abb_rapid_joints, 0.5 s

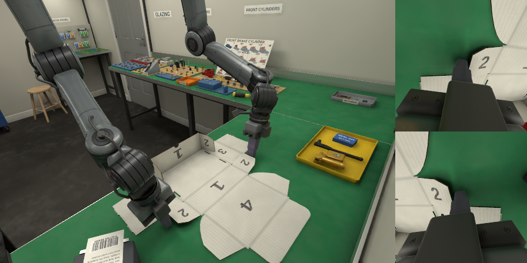R joints -13 -11 8 82 -13 -69 2, 316 -156 20, 0 23 -97, -1 -97 -23, 0. L joints -8 10 5 75 -51 -59 42, 324 241 22, -1 -23 -97, -2 -97 23, 0. Torso joints 698. Base. Camera 651 -334 498, -63 59 -50, 71 70 -6
T_ROB_R: MoveAbsJ [-13.2,-10.6,7.8,81.6,-12.5,-68.5,2.3], vmax, fine, tool0;
T_ROB_R: g_MoveTo 0.0;
T_ROB_L: MoveAbsJ [-7.7,9.5,4.6,75.1,-50.7,-59.1,41.7], vmax, fine, tool0;
T_ROB_L: g_MoveTo 0.0;
Set_torso [698.5];
Set_base [0.0,0.0,0.0];

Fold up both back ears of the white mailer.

T_ROB_R: MoveAbsJ [-14.9,-10.6,3.4,86.4,-17.3,-71.2,11.3], vmax, fine, tool0;
T_ROB_L: MoveAbsJ [-8.9,5.5,6.0,81.1,-55.9,-64.0,46.3], vmax, fine, tool0;
